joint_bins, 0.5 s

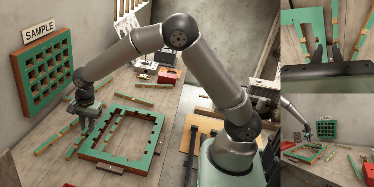R joints -10 36 -9 95 7 50 89, 590 34 74, 0 0 -100, 100 -1 0, 24. Torso joints 487. Camera 253 676 690, 17 -83 -53, -97 -25 7

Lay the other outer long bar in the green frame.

123 142 130 108 129 133 134 56 128
